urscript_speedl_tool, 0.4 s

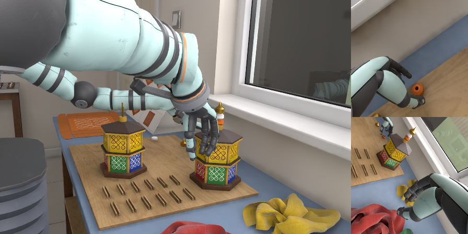R 51 206 551, 0 100 0, 65 0 76, 23, tips 12 21 105, 18 57 105, 4 57 105. L 96 374 1046, 11 97 -23, -91 0 -42, 28, tips 13 -11 105, 13 -68 105, 5 -36 62. Base. Camera 415, 1 25 97, 100 -3 0

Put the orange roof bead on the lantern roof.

speedl(in_tool([0.000, 0.000, 0.000, 0.00, 0.00, 0.00]), a=5) # right
rq_move(181) # right
set_thumb([0.000, 0.000, 0.000]) # right
set_index([0.000, 0.000, 0.000]) # right
set_middle([0.000, 0.000, 0.000]) # right
speedl(in_tool([-0.003, 0.000, 0.016, 0.00, 0.00, 0.00]), a=5) # left
rq_move(191) # left
set_thumb([0.000, -0.012, 0.000]) # left
set_index([0.000, 0.019, 0.000]) # left
set_middle([0.000, 0.000, 0.000]) # left
set_base([0.000, 0.000, 0.000])
